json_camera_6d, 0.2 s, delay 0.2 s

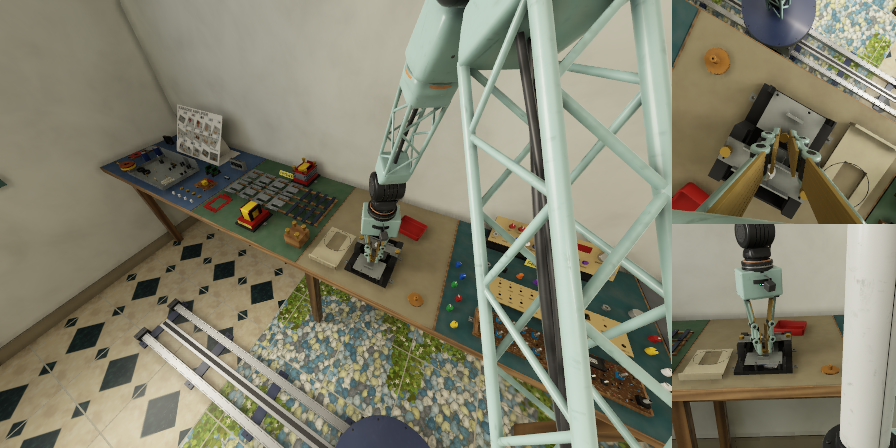R 145 126 881, 0 69 72, -99 -8 9, 16. Camera 782, 0 -70 -72
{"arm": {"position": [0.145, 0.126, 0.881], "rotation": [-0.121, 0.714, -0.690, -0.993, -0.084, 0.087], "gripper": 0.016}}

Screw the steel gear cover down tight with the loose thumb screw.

{"arm": {"position": [0.145, 0.126, 0.881], "rotation": [-0.604, 0.573, -0.554, -0.797, -0.432, 0.422], "gripper": 0.009}}
